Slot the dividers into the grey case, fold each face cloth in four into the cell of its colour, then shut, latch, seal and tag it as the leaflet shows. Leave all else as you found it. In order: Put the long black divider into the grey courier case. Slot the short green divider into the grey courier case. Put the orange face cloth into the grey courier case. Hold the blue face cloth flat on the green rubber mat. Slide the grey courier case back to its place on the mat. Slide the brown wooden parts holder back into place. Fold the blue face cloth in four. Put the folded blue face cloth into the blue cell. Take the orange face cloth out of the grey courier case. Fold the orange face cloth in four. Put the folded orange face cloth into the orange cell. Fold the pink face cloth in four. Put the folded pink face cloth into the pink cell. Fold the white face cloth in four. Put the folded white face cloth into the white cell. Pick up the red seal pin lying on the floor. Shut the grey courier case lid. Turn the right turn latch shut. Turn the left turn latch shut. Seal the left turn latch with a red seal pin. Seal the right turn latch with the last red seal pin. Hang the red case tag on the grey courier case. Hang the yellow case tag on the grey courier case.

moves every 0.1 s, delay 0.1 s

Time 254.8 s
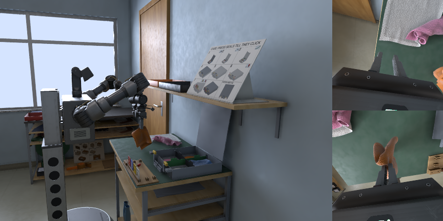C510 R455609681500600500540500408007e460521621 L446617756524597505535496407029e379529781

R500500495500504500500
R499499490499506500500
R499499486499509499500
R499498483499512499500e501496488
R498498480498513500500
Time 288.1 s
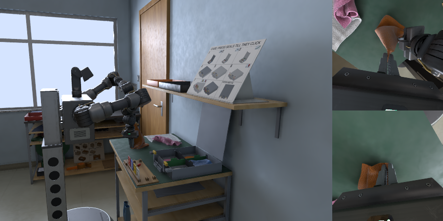C510 R436648687506600506403504522006e461546641 L436608711508598482447489416004e389521767

R502503499500500500509
R501502500500500500497
hold
R501503500500500499497
hold
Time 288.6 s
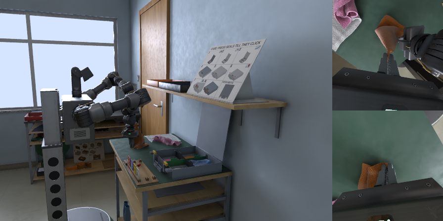C510 R436648687506600505403505522004e461546641 L436608711508598482447489416004e389521767

R501502500500500500500
hold
R501503500500500500509
R501501499 L500499501
R501498499500499500500 L500498502501501499500
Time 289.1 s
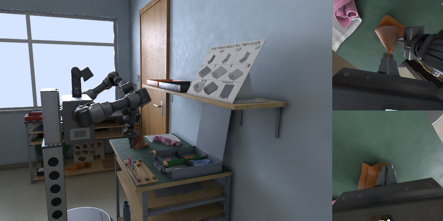C510 R436648687506600506403505522005e461546641 L436608711508598482447489416004e389521767

R502493498499498500500 L500495503503503498500
R502486496500497500500 L499492505505506498500
R502479495500495500500 L498489507507507497500
R504474494500494500500 L497487508508508496500
R505472495500493499500 L498486509507509496500
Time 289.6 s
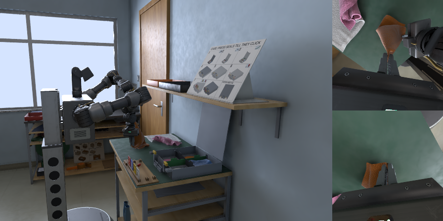C510 R437642686506600506402505518005e462542638 L436606713510599487441496420004e387518765

R506471495500493498500 L498488510506509497500
R507472495500492498500e495475487 L499489509505508497500
R508472496500492498500 L499490508504507498500
R510472496500492498500 L500490507503507499500
R510472496500492498500 L500491507502507499500
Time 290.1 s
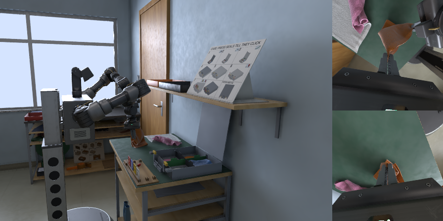C510 R441626683508599507400508503005e460527629 L435599718515599496429508430004e382511764

R510472496500492498500 L500491508502507499500
R509472496500491498500 L500491508502507499500
R510472496500491497500 L500490507502507498500
R510473496499492497500e492479487 L500490507502507498500
R510472497500492497500e491479487 L500490507503507498500
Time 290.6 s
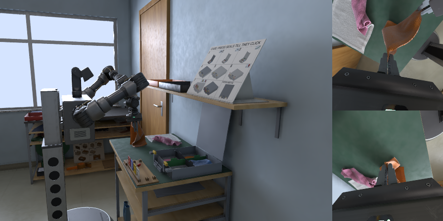C510 R446613681511599509401511489005e458519622 L435594722516599497421511439004e379509764

R510472497500492497500 L500490507503506498500
R510472497500492496500 L500490506503506497500
R511472498500492496500 L501489505503507497500e490492499
R511472499501492495500 L501489505503507497500e490492499
R511472499501492495500 L501489506503506496500e490493500
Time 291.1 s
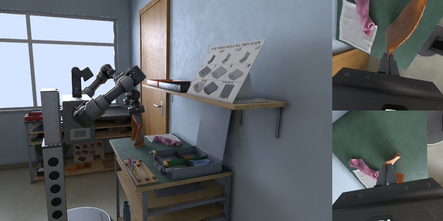C510 R451598680515598511405517475005e454510615 L436589725520598500415518450004e375506765

R511474499501493495500 L501490505502506496500
R510477499500494496500 L501490504502506497500
R508483500500495497500 L501493503502504497500
R505488500500496498500 L501495503501502498500
R503494500 L501497501501502499500
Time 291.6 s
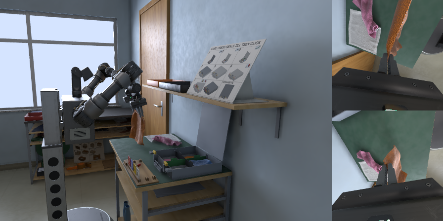C510 R456586680521597514410525464005e450503610 L436584728526597502412525459004e370503765

R501497500
L500500500
hold
hold
hold
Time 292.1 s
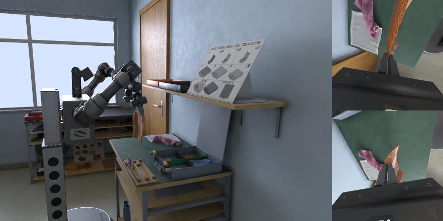C510 R457584680521597514411525463005e449503609 L436583728527596502412526461004e370503765

hold
hold
hold
hold
hold
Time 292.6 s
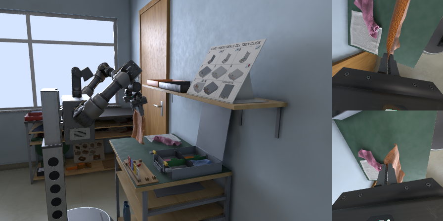C510 R457584680521597514411525463005e449503609 L436584728527596502412526461004e370503765

hold
hold
hold
hold
hold
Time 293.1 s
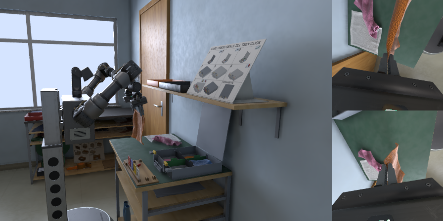C510 R457584680521597514411525463005e449503609 L436584728527596502412526461004e370503765

hold
hold
hold
hold
hold
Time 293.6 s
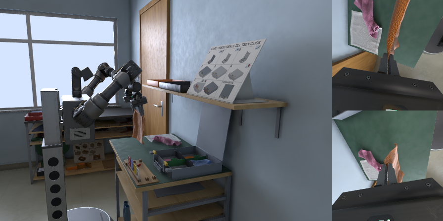C510 R457584680521597514411525463005e449503609 L436584728527596502412526461004e370503765

hold
hold
hold
hold
hold
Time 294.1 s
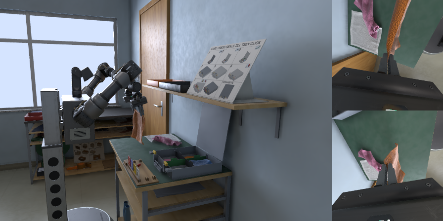C510 R457584680521597514411525463005e449503609 L436584728527596502412526461004e370503765

hold
hold
hold
hold
hold
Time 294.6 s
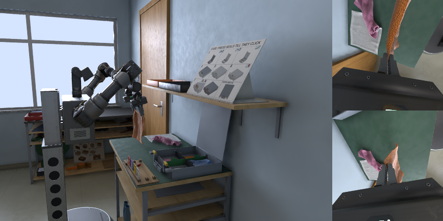C510 R457584680521597514411525463005e449503609 L436584728527596502412526461004e370503765

hold
hold
hold
hold
hold
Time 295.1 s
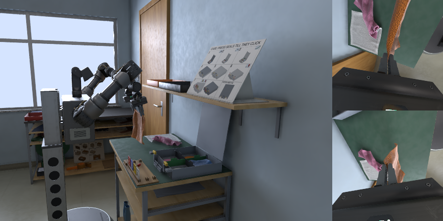C510 R457584680521597514411525463005e449503609 L436584728527596502412526461004e370503765

hold
hold
hold
hold
hold
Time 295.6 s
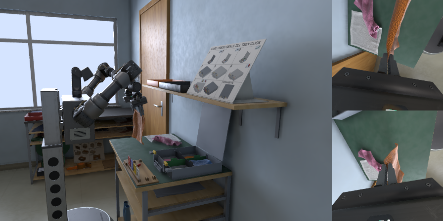C510 R457584680521597514411525463005e449503609 L436584728527596502412526461004e370503765

hold
R497501498 L497500499500500501500
R493501497500500501500 L493501497499500502500
R486501494499499504500 L486502494498500503500
R479502491498499506500e498498496 L479502491498500505500
R473503488497500507500 L472503489497500507500
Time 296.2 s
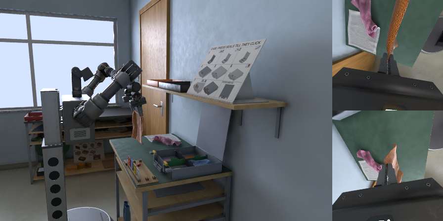C510 R453585678518597514410522462005e449502608 L432584727524597500411522460004e369503766

R469503487497500507500 L469504487497500508500
R468504486497499508500 L468504487497501508500
R468504486496499508500 L468504487497501508500e493498503
R469504486496500509500 L469504487496501509500e493498503
R468504486496500509500 L468504487496500509500
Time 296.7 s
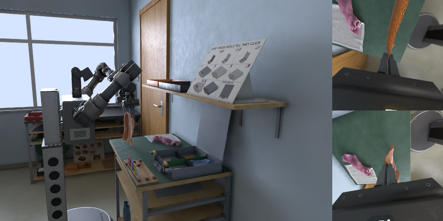C510 R439586672507599509409510461005e450502606 L418586721512599496409510460004e366503768

R468504486497499509500 L468504487496500509500
R468504487497499509500 L468504486496501509500
R468505486496500510500e505505498 L468505486496501510500
R468506486495500512500e506507500 L468506486495501512500
R468507487494499513500e511513501 L468507487494500513500
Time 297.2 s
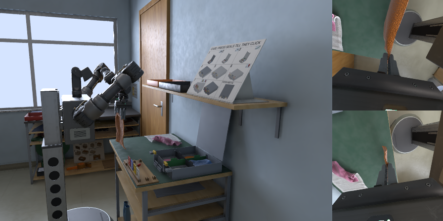C510 R422589664491600502408493460005e452505604 L401588713496599489408492461004e364504770

R469509487494499514500e514518503 L469509487494500513500
R475513489495500512500 L475514489495501511500
R483517493497500508500 L483518493496501509500
R496520498 L496520498498500504500
R509519504500500500500 L509518504500500500500e512507499
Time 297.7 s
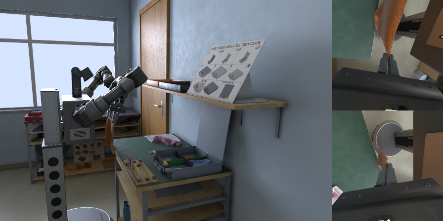C510 R408596658471595493413471461005e459514607 L387595707476595480412470464004e369511774

R520512509501500497500 L520512509502500497500
R528506511502500495500 L527505511502500495500
R531502512502500494500 L531502512502500494500
R532501513502500494500 L532502513503499494500
R531501514503500494500e496495502 L531502514503499494500
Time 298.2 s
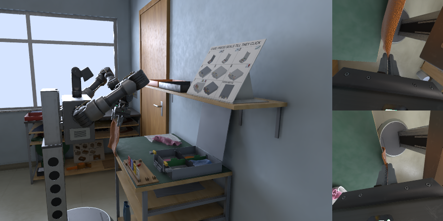C510 R419600663476597495411476461005e460516609 L398600712481596482410475463004e372512773

R531501514503501494500e496495502 L531501514503500495500
R531501513502501494500e497497503 L531501513502500495500
R532502513502500494500e498499505 L531502513502500494500
R532503513503500494500e499500505 L531503513503500494500
R530504513503500494500e499500505 L531504513503500494500
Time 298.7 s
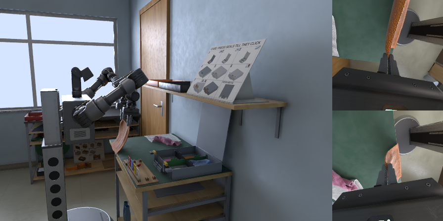C510 R437601671486599500409487460005e459514611 L415601720491599486409487462004e377513770

R529508512502500494500 L530508512503499494500
R528512511502500494500 L528512512503499494500
R528515512503500494500 L527516512503500494500e510506498
R527517512503500494500 L527517512502500493500
R527517511503501494500 L527517511502500493500
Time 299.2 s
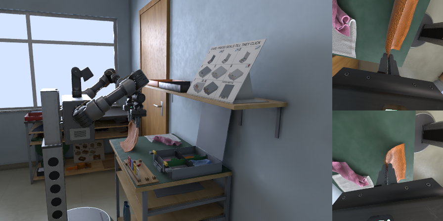C510 R450606676495600504408497460005e460517614 L429606725500600491408496461004e382516769

R526517511503501494500 L526517511503500494500
R527517511503500493500 L526517511503499494500
R526517511502500493500 L526517511503499494500
R524515510502500494500 L524515510502500494500
R520512509502500495500e502508507 L520512509502500495500
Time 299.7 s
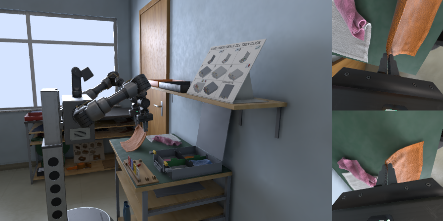C510 R465616683507599508409509461005e463525620 L444616732511599496409509460004e389523768

R514508506502500497500e501504504 L514508506502500496500
R509505503501500498500 L508505503501500497500
L504502501
L501501501
hold
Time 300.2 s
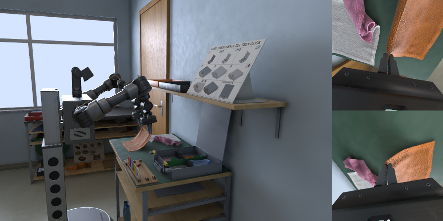C510 R471619685511599510409514461005e463526621 L450619734516599497409514460004e391526768

hold
R500500500
hold
R499500500 L499500500
R497501499501501499500 L497500499501499499500
R494502497501501498500 L494501498
R490503495501500498500 L490503496501500498500
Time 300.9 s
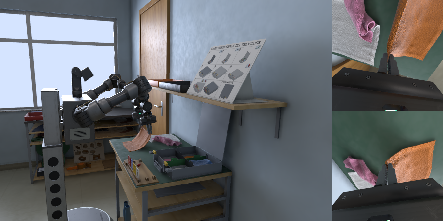C510 R470620685512599511409515462005e463526620 L449620734517599498410515460004e391525768

R487504494501500497500 L486505495501500497500
R484505493502500497500 L483506495502500496500
R483507493502501496500 L482506495502500496500e495497503
R483508492501501496500 L482507494502500497500e496498502
R483510492501500496500 L483509493501500497500e498501502
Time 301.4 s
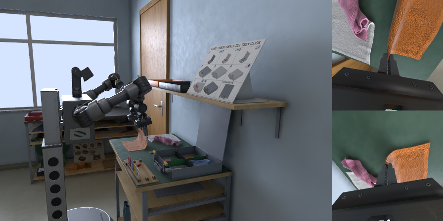C510 R463622682517598514410521463005e463526619 L441622731522597500411521460004e389525770

R484510493502500496500 L484511494501500496500
R485511494502500496500 L485511494502500496500
R486512493501500496500 L485511494502500496500
R485512493501500496500 L485512494502499496500
R485512494501500496500 L485512494502499496500
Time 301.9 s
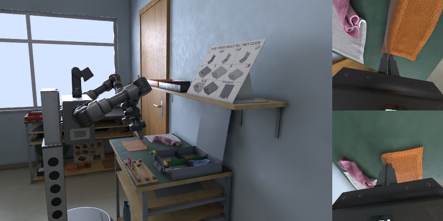C510 R455628678524596516412529463005e463527622 L433628728529596503412528461004e389527771

R485512494501500497500e495502515 L484512494502500496500
R486512494502500497500 L485512494501500497500
R486513494502500497500 L486513494501500497500
R485515494501500497500 L486514494
R486514494 L486514494501500498500
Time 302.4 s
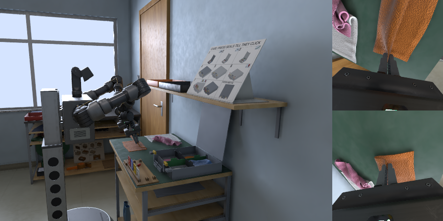C510 R447635675530594519413535464005e461530630 L426635725535593506414534461004e394530768

R486514494500500498500 L486515494501500498500
R488514494 L488514495501500498500
R489513495501500499500 L489513496501500499500e514508486
R492510497 L491510496e512501483
R494507497500500499500 L494507497e509493480
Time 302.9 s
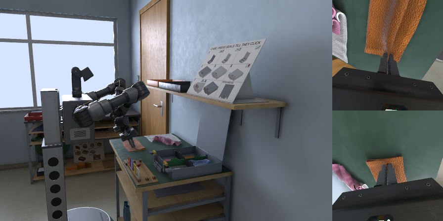C510 R441642672532593520414537465005e458535639 L419642722537592507415537462004e401536763

R497503498 L497503499e504491486
hold
L499500500500500500500
hold
R500500500
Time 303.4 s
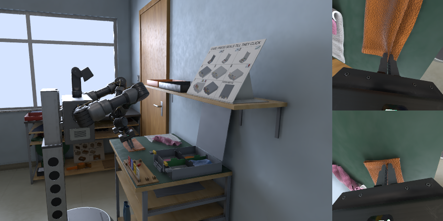C510 R439643672533592520414538464005e457537641 L418643722537592507415537462004e404533757

hold
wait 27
R500500500500500500528 L500500500500500499527
hold
hold
hold
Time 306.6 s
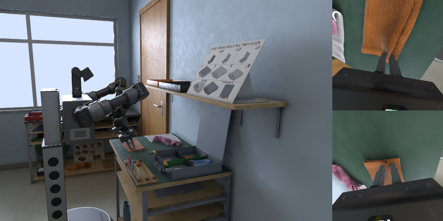C510 R439643672533592520414538464025e457537641 L418643722538592507416538462019e404533757

hold
hold
R499497499499500502500 L500497500500500502500
R499494499498500504500 L499494500499500505500e490497514
R499488498497500507500 L498489499497500508503e482497524
R498484497495498510500 L498485500495499510500e477493525
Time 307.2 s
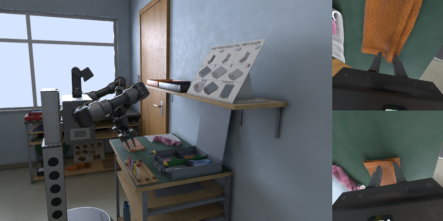C510 R439642672529594518413534464033e459534637 L418642721534594506414533461031e400532762

R500482495495494510500 L498484501495495510500
R504483492495489508500 L499486502495491508500
R507486489495484505500 L501489503496487506500
R509488488495482503500 L502492505497484504500
R510488488496481502500 L501494506498483503500
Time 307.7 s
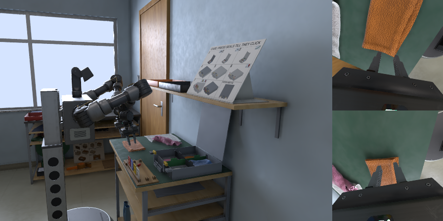C510 R440634668514598513416519449033e464530623 L417635722521598501416518449034e393528767

R510488488496481502500e504491474 L501494506498483502500
R510488488496481502500e502491477 L501493506498483502500
R510488488496481502500e501492478 L502493506498483503500
R510488488496480502500e501493479 L502494506498483503500
R511489487496480501500e501493480 L501494506497483503500
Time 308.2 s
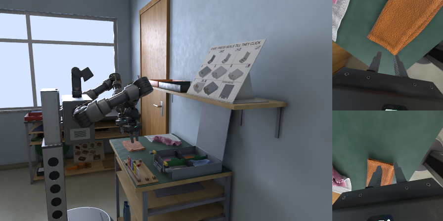C510 R446627662506599509441511420033e466526608 L418631726514599503437511423034e390524768

R511489487497481501500e500493481 L502495505497482502500
R511490487497482501500 L502496504497482502500
R511492486498482501500 L503498503497482502500
R512494485499482500500 L504501502496481502500
R513495484500482500500 L504503501496481502500
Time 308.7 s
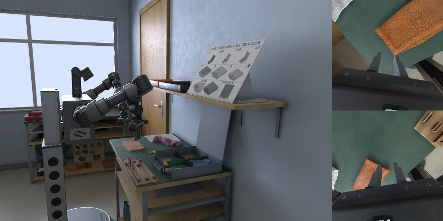C510 R452622655502600505471506404033e466523598 L419629728510600501465504407034e388524770

R513495484500482500500 L504503501495481502500e498504504
R513495484500483500500 L504503501495481502500
R512495484500483500500 L504502501495481502500
R513495485501483500500 L504502500495481502500
R513495485501482500500e497498480 L504503501496481502500
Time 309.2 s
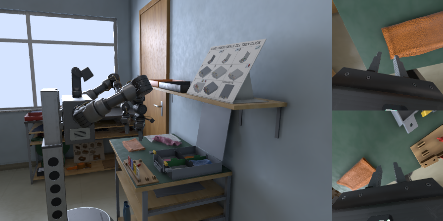C510 R458620647500600506499506400033e467523588 L421631728507600496495496400034e387526773

R512495484500482500500 L505503501496481502500
R512495484500483500500 L504503500495482502500
R511496486500485500500 L504502501496483502500
R510496488500487500500 L504502501497485501500
R507497492500490500500 L503502500498490501500
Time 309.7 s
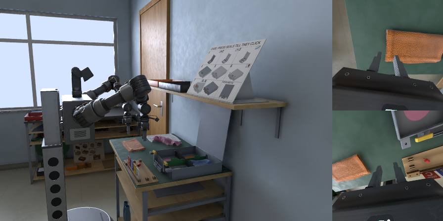C510 R464617639498600507529507405033e465523578 L423632729505599490529489405034e386530776

R504498495500494500500 L501501500498494500500
R502499498 L501500500499497500500
hold
hold
hold
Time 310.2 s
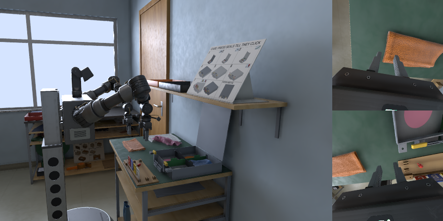C510 R467617637497600506539507408033e465523575 L424633729506599488539487409034e385532777

L499501500
L499502500
L500504499
L501505499499499500500
L500507498e502503500
L500508498
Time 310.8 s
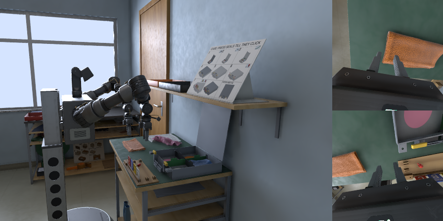C510 R467617637497600506539507408033e465523575 L425635729506599487540486409034e386533777

L500509498
L500509498499499499500
L500509498
L500509498
L500509498499500500500
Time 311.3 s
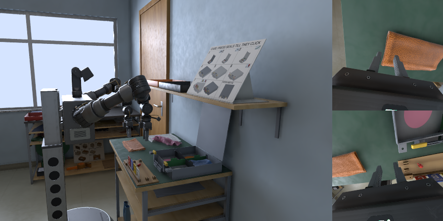C510 R467617637497600506539507408033e465523575 L425640727507599486541485410034e388537777

R500500499 L500509498
L500509498499499500500
L500509497e503512503
L501507498e502513504
L501506499e501512505
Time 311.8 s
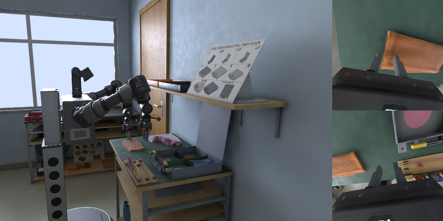C510 R467617637497600506539507408033e465523575 L425644726507599485541483410034e389541778

L500505499499499499500
hold
L500501500500500500500
hold
hold
